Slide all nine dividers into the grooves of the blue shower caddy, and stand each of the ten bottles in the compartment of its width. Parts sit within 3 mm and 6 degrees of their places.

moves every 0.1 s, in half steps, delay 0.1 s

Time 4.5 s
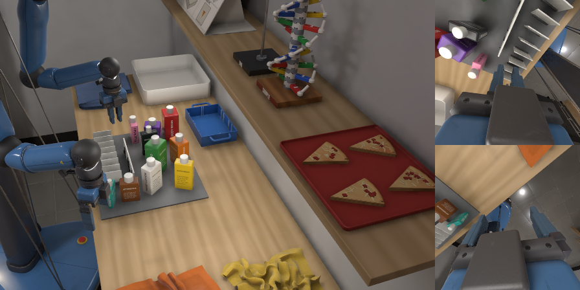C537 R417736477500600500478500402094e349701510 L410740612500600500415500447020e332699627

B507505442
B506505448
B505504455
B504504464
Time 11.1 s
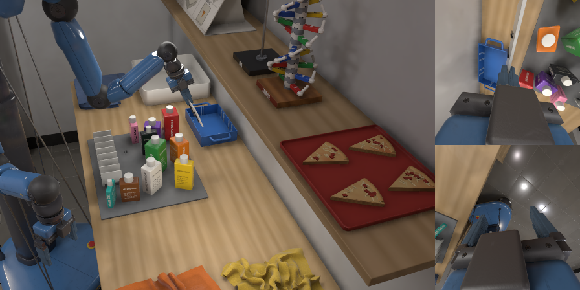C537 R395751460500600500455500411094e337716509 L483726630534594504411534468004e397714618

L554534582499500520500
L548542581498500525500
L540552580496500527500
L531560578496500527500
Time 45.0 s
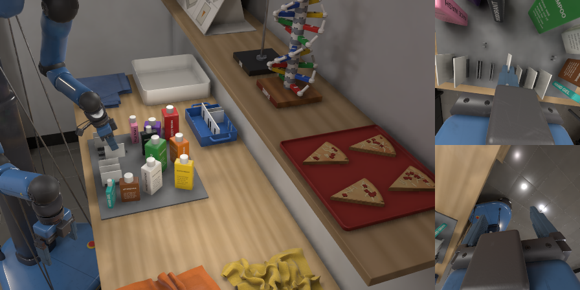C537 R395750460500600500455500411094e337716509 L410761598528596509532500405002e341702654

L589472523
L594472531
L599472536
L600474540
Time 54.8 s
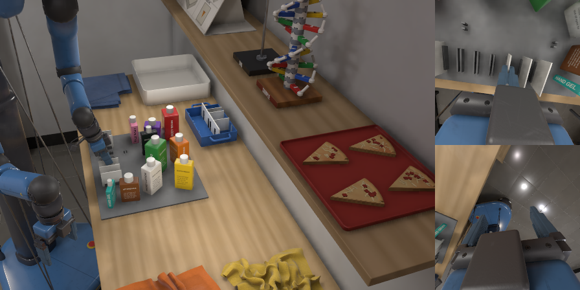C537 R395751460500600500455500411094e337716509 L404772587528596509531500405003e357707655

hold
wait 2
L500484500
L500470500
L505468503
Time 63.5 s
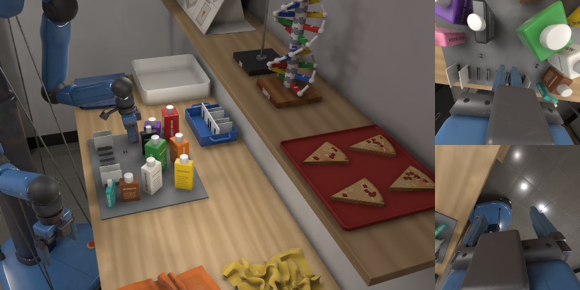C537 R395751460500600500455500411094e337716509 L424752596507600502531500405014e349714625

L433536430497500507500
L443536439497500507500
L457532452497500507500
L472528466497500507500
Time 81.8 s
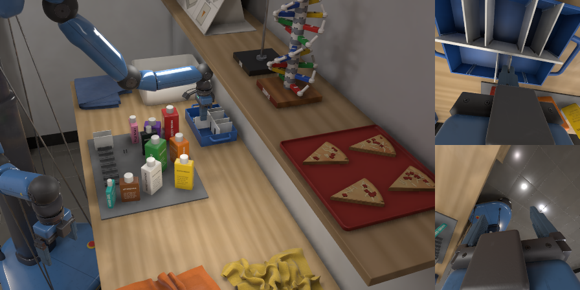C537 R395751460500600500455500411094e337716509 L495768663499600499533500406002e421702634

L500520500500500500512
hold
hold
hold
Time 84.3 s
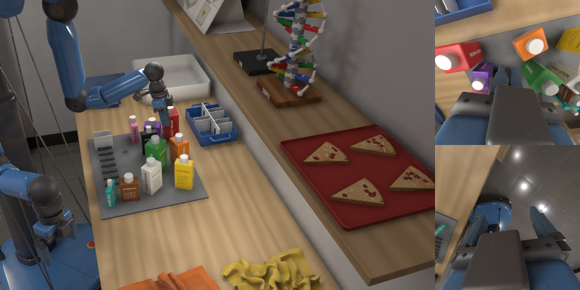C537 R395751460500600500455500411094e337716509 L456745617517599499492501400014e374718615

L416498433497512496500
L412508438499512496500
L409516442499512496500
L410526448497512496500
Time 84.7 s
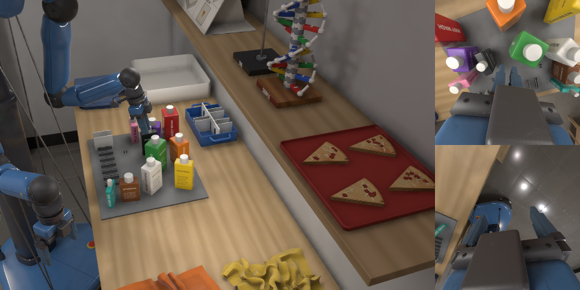C537 R395751460500600500455500411094e337716509 L437745602520598497483501402014e354716618

L411536452497516494500
L418544459497520492500
L427548466497520492500
L440544472495518495500
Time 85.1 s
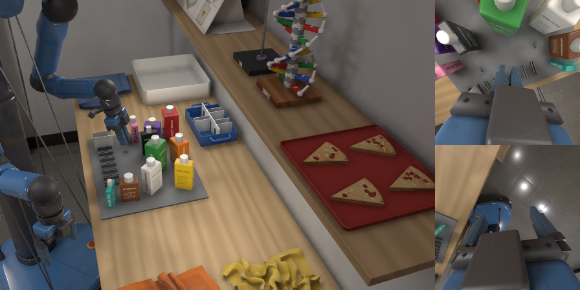C537 R395751460500600500455500411094e337716509 L418753593524597493471501404014e337708635

L454536479495516495500
L471524485497512496500
L482514491500508498500
hold
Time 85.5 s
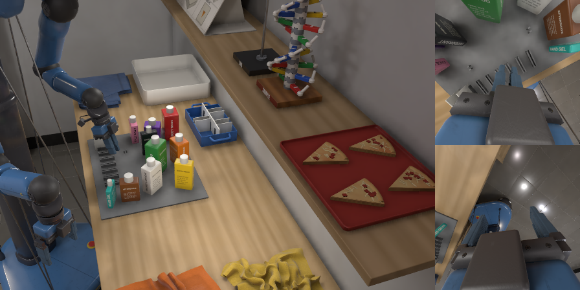C537 R395750460500600500455500411094e337716509 L410760588527596489461500408014e336702650

hold
L500500500
hold
hold
B501499506
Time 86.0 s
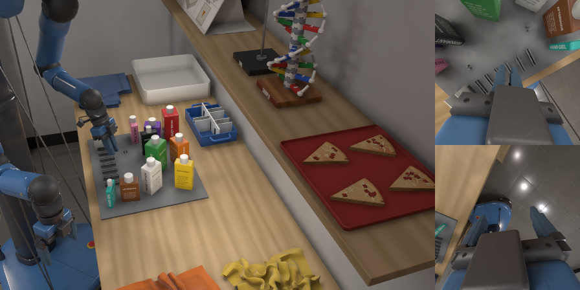C537 R395751460500600500455500411094e337716509 L409760588527596489460500408014e337702652

B502498517
B503497530
B504496540
B506495550
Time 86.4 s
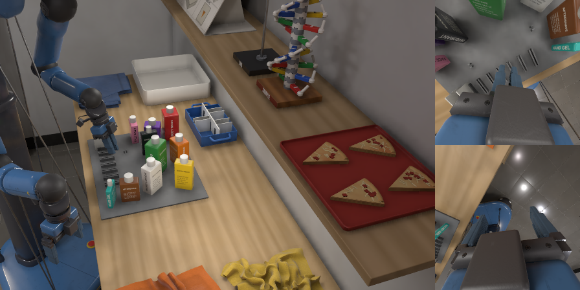C537 R401750462500600500459500409094e340716508 L409760591528596490464500407014e334702651

B507494559
B508493566
B508492571
B508492574
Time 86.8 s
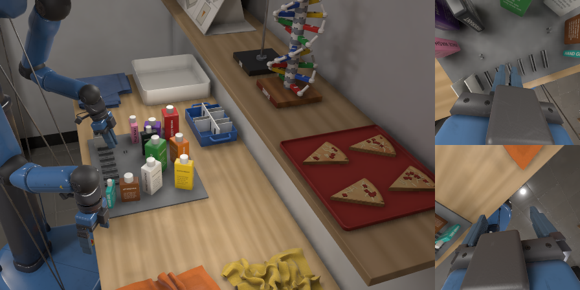C537 R421751472500600500476500403094e354716507 L406760601529596495481500402014e322702646

B509492576
B509493575
B508493573
B508493569
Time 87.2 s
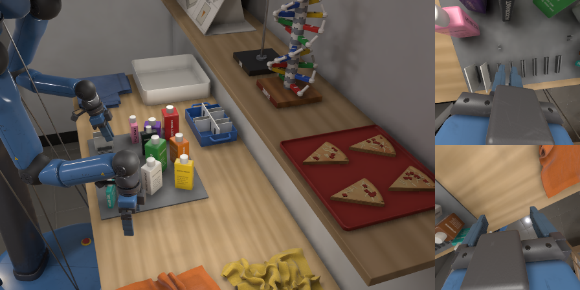C537 R445751491500600500499500400094e371716509 L401760613529596502505500400014e308702638

B507493562
B506494554
B505496545
B504497534
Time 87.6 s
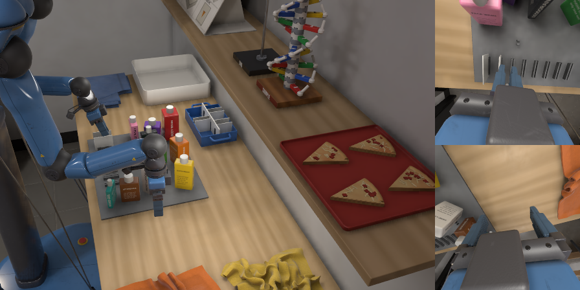C537 R461751511500600500518500402094e385716514 L394760622528596507524500403014e298702628

B502498523
B501499511
hold
hold
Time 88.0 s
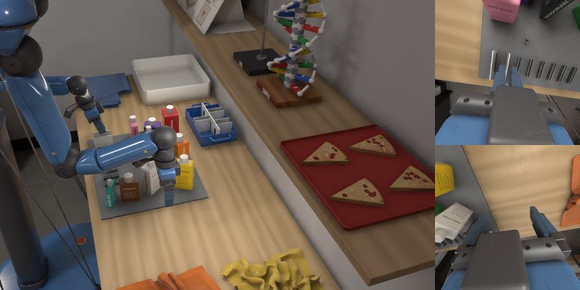C537 R466751520500600500526500403094e390716517 L391760625528596509531500405014e295702624

hold
hold
L502510500
L502522500
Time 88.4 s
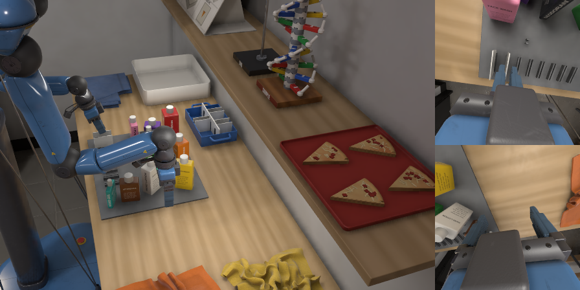C537 R466751519500600500525500403094e390716517 L391760625528596509531500405014e295702624

L500536500
L500544500
L500538500
L500526500500500498486
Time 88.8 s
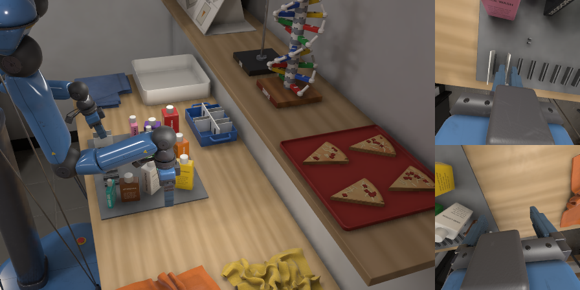C537 R466751519500600500525500403094e390716517 L391768625528596510531500405014e296702624

L500514500
hold
hold
hold
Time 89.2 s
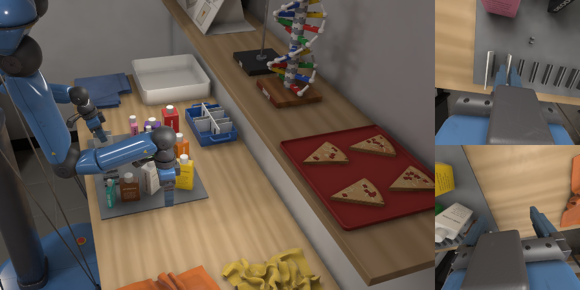C537 R466751519500600500525500403094e390716517 L391772625529595509531500405004e296702624

L500500500
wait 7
L500486500
L502470500
L504464499
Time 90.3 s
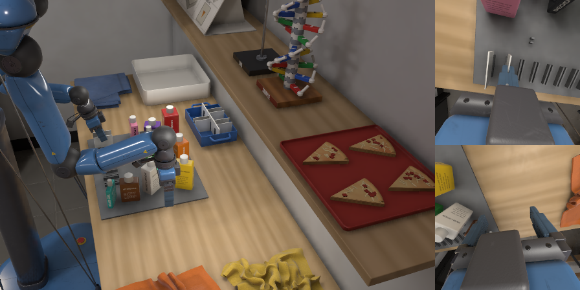C537 R466751519500600500525500403094e390716517 L391770625529595509531500405002e296702624

L512462498
L531452493
L553444489500498502500
L571442490
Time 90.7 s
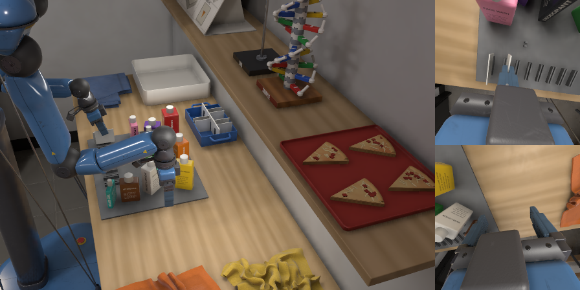C537 R466750519500600500525500403094e390716517 L395761624529595509531500405002e298704625

L584442494
L592450503
L595458510
L596468516
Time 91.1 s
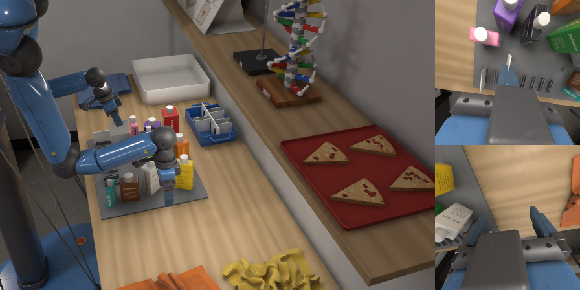C537 R466751519500600500525500403094e390716517 L412749623528596510532500405002e319713623

L597476520
L597482524
L600486526
L600492530
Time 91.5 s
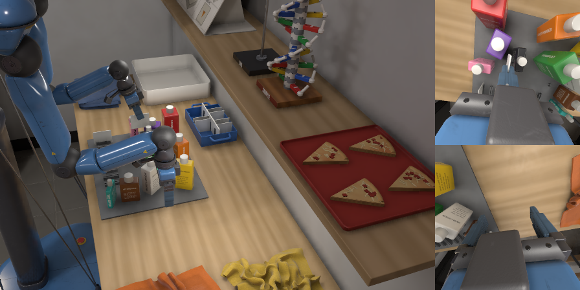C537 R466751519500600500525500403094e390716517 L434744627527596510532500405002e344718621

L598498530500498498500
L598502530
L599506532
L597512532
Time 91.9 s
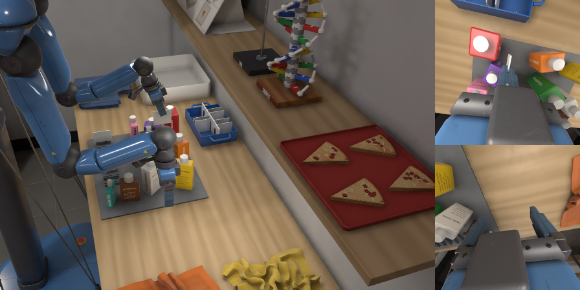C537 R466751519500600500525500403094e390716517 L456743634527596509533500406002e366716622

L595516533
L594518531
L594520531
L590522529
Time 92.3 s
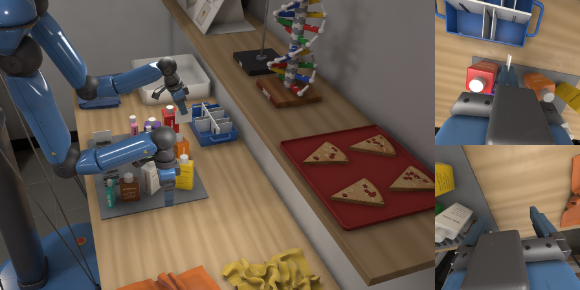C537 R466751519500600500525500403094e390716517 L478746641527596510533500406002e385709626

L582522527
L564520522
L547516516
L530512509
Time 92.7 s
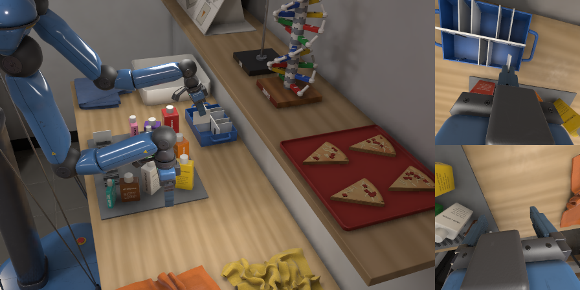C537 R466751519500600500525500403094e390716517 L496751647527596510533500405002e401699629

L517506505
L507502503
hold
hold
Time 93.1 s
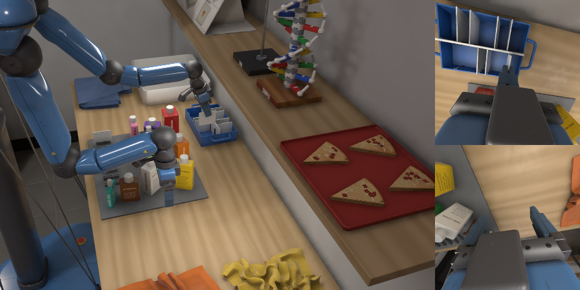C537 R466751519500600500525500403094e390716517 L501753649528596510533500406002e405696630

hold
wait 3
L500502498
L498504498
L498508498
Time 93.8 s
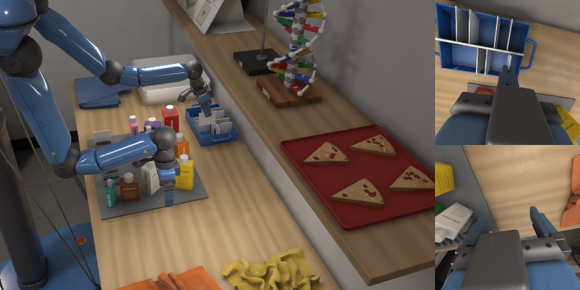C537 R466751519500600500525500403094e390716517 L500753648528596510533500405002e405696630

L500514498
L502520500
L504520501
L502520502
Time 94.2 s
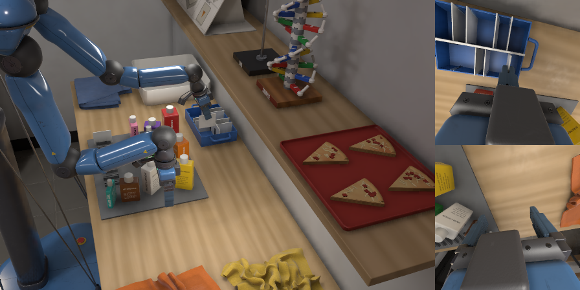C537 R466751519500600500525500403094e390716517 L501757648528596510533500405002e405696630

L500518502
L500518500
L500518500
L498524500
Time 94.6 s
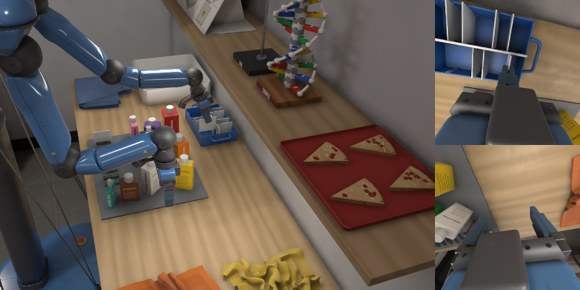C537 R466751519500600500525500403094e390716517 L501761649528596510533500406002e406695630

L498532500
L498538498
L500538498
L500530500
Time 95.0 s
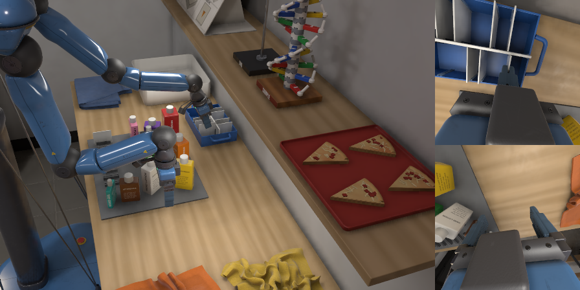C537 R466751519500600500525500403094e390716517 L501769648528596510533500406002e407694631

L500518500500500500512
L498508500
hold
hold
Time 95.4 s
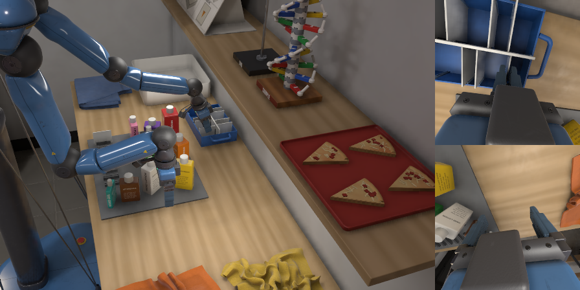C537 R466751519500600500525500403094e390716517 L501772649528596510533500406014e409692631

hold
hold
L500484500
L500468498
L497462496
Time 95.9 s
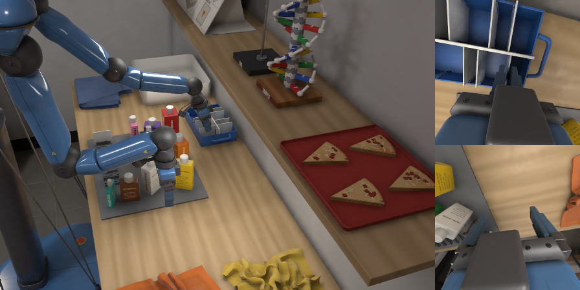C537 R466751519500600500525500403094e390716517 L501770649528596510533500406014e408693631

L491462493
L469458483
L447452472
L427450466
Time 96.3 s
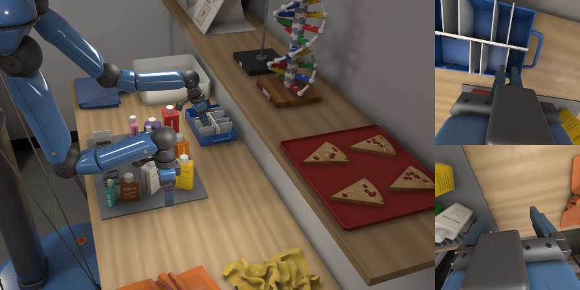C537 R466751519500600500525500403094e390716517 L496761646528596510533500406014e402698629

L414450462
L407456465
L402464472
L397476477
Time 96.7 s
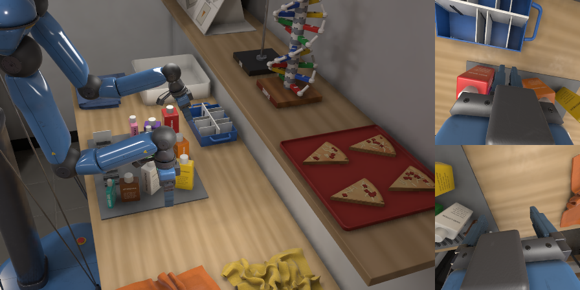C537 R466751519500600500525500403094e390716517 L477750638528595510533500406014e385709625

L394484483
L390490488
L389496492500502502500
L390504496
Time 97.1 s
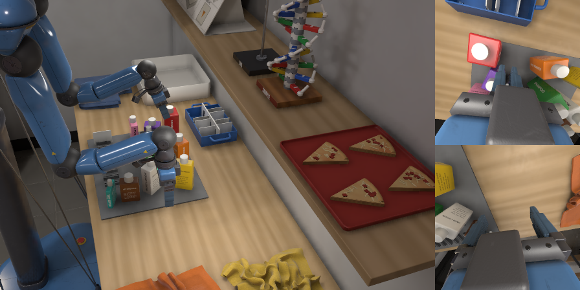C537 R466751519500600500525500403094e390716517 L453747635528595510532500405014e364716623

L392508498
L390512498
L392516500
L393522502
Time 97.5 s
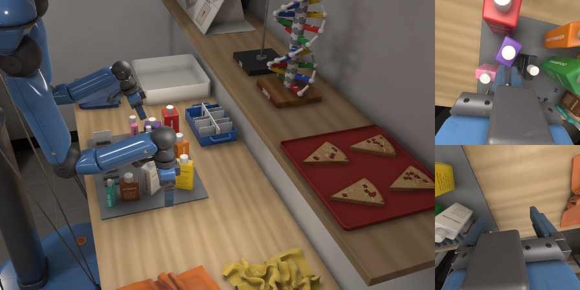C537 R466751519500600500525500403094e390716517 L429749634528595510532500405014e340717620

L393526502
L394528500
L398530499500502500500
L407534500
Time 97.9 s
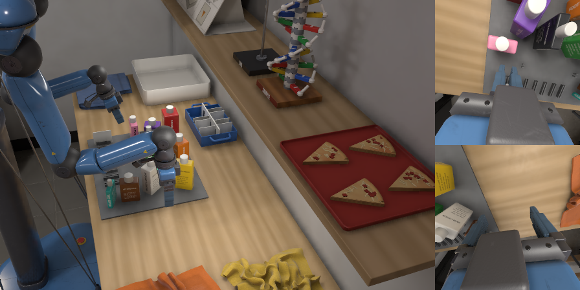C537 R466751519500600500525500403094e390716517 L406754634528596509532500405014e315712615

L417534500
L437530500
L458526501
L480522499
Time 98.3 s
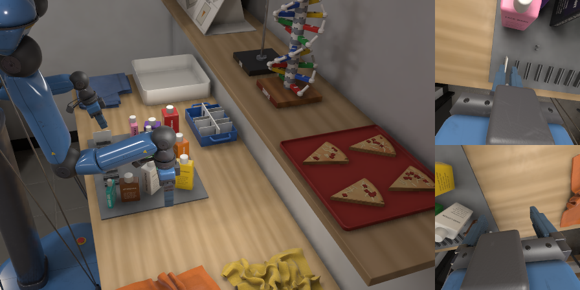C537 R466750519500600500525500403094e390716517 L390761634528595509531500405014e298702607

L494516501
hold
L500502500
hold
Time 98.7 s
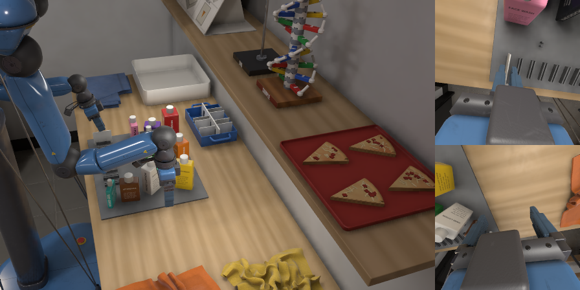C537 R466751519500600500525500403094e390716517 L388764635528596509531500405014e296700604

hold
hold
L502512500
L502526498
L500532498
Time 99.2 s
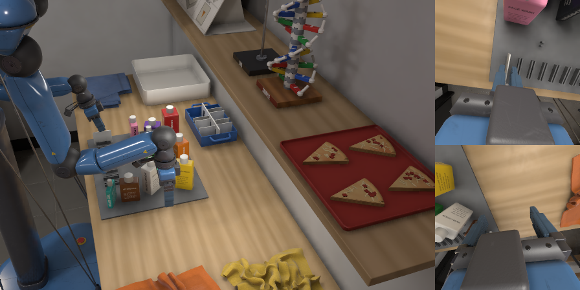C537 R466751519500600500525500403094e390716517 L388765634528596509531500405014e296701605

L500530500500500500486
L500520500
hold
hold
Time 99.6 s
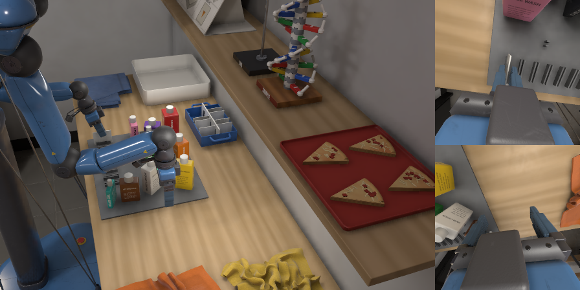C537 R466751519500600500525500403094e390716517 L388771634528596509531500405014e297701605

hold
hold
hold
hold
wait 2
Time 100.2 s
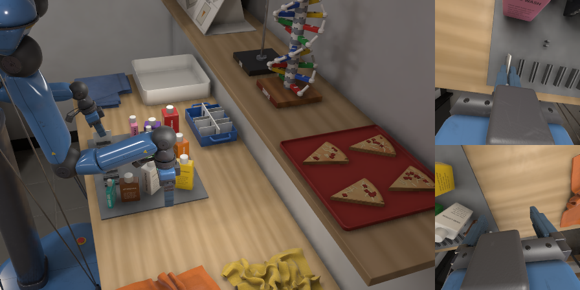C537 R466751519500600500525500403094e390716517 L388772634528596509531500405003e297701606

L500500500
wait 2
L500484500
L500462500
L507438505
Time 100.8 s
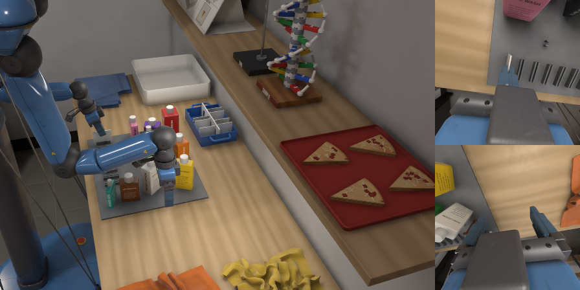C537 R466751519500600500525500403094e390716517 L388770634528596509531500405002e296701605

L516420511
L537418524500498500500
L555426537
L571440547
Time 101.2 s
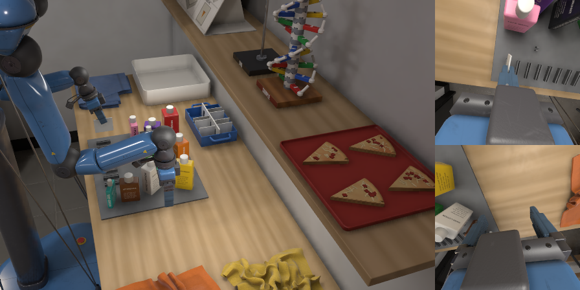C537 R466750519500600500525500403094e390716517 L392754637528595509532500405002e301704604

L582454553
L591470556
L594480555
L594488553
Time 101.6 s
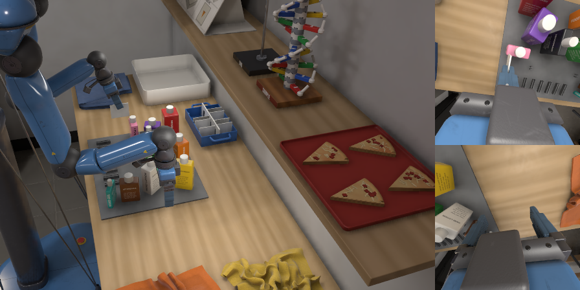C537 R466751519500600500525500403094e390716517 L410744648528596509532500405002e325714611

L596496551
L597504548
L597508547
L599512546
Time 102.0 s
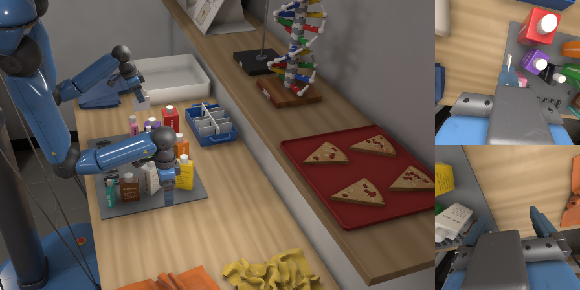C537 R466751519500600500525500403094e390716517 L431743659527596509532500405002e348718622

L599516544
L598518542
L596518543
L596516543
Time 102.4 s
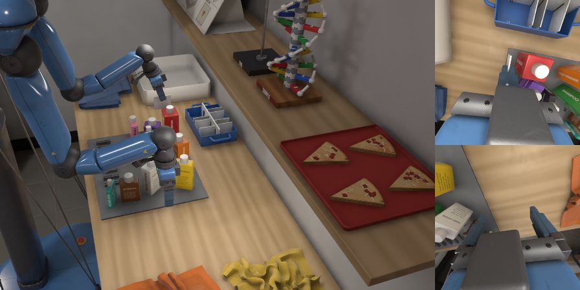C537 R466751519500600500525500403094e390716517 L453746670527596509532500405002e368714631

L598516542500498498500
L594516541
L586514538
L570512531
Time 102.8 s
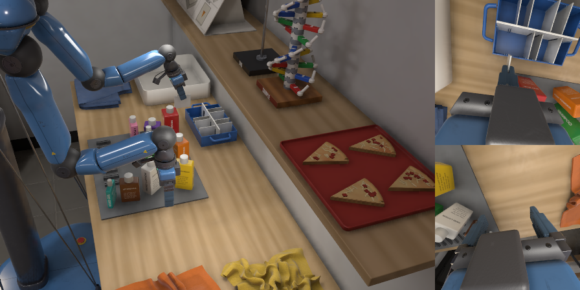C537 R466751519500600500525500403094e390716517 L474750679527596509533499405002e387706640

L553510524
L531508513502500500500
L515504508
L507502503
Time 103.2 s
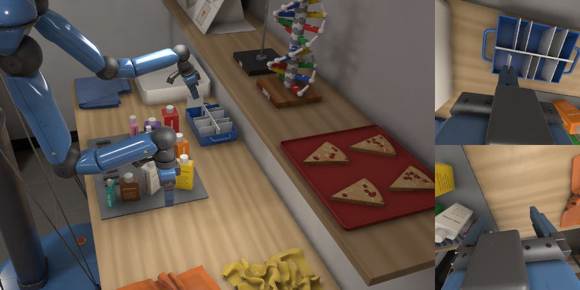C537 R466751519500600500525500403094e390716517 L487752685527596509533500405002e398698645

hold
hold
hold
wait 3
L498508500
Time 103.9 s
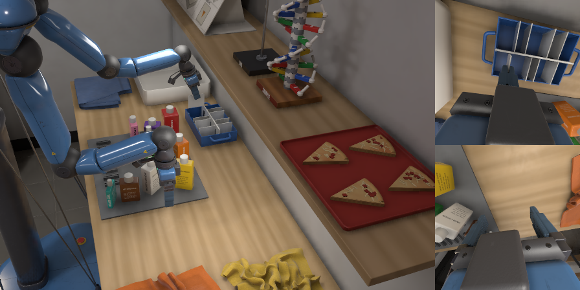C537 R466751519500600500525500403094e390716517 L488753685528596510533500405002e399697645

L498516500
L502522500
L504522501
L502520502
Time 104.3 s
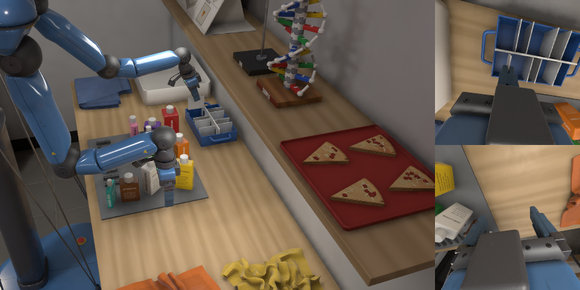C537 R466751519500600500525500403094e390716517 L488756685528596510533500405002e399697646

L500518500
L500518500
L500518500
L498524498
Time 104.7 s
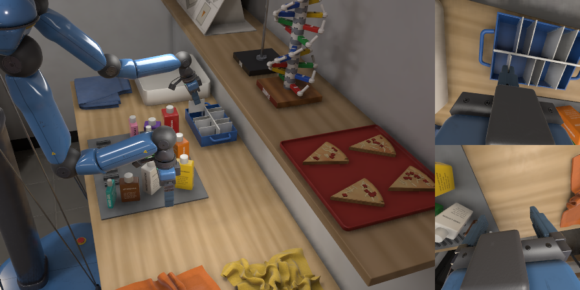C537 R466751519500600500525500403094e390716517 L488760685528596510533500405002e400696646

L498532498
L500538500
L500538500
L500530500
